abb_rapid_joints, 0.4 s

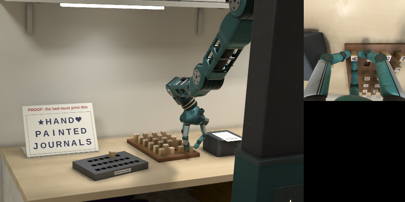R joints 3 34 44 -37 -95 -65, 518 -89 45, 0 0 -100, 44 90 0, 24, tips 0 -21 153, 18 10 152, -18 10 152. Torso joints 811. Base. Camera -1148 892 649, 88 -42 -22, -42 -90 5
MoveAbsJ [3.1,34.1,44.4,-36.6,-95.3,-64.8], vmax, fine, tool0;
g_MoveTo 24.1;
Set_thumb [0.0,-20.6,152.7];
Set_index [17.6,10.1,152.2];
Set_middle [-17.6,10.1,152.3];
Set_torso [810.7];
Set_base [0.0,0.0,0.0];

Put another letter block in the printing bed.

MoveAbsJ [3.0,34.1,44.4,-36.6,-95.4,-64.9], vmax, fine, tool0;
g_MoveTo 4.8;
Set_thumb [0.0,-15.6,152.7];
Set_index [13.6,8.1,152.2];
Set_middle [-13.6,8.1,152.3];
